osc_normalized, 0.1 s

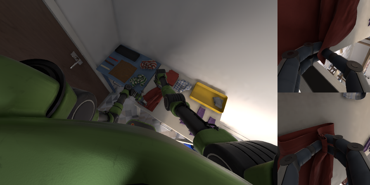R 575 -91 812, -16 -58 -79, -21 -77 61, 1, tips 0 -10 144, 12 8 147, -12 8 146. L 350 34 813, -17 -65 -74, -19 -72 67, 0, tips 0 4 144, 12 -9 146, -12 -9 146. Base. Camera 90 19 1710, 37 12 -92, 31 -95 0

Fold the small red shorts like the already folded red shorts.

[0.000, 0.000, 0.000, 0.000, 0.000, 0.000, 1.00, 0.000, 0.000, 0.000, 0.000, 0.000, 0.000, 0.000, 0.000, 0.000, 0.000, 0.000, 0.000, 0.000, 0.000, 0.000, 0.99, 0.000, 0.000, 0.000, 0.000, 0.000, 0.000, 0.000, 0.000, 0.000, 0.000, 0.000, 0.000]
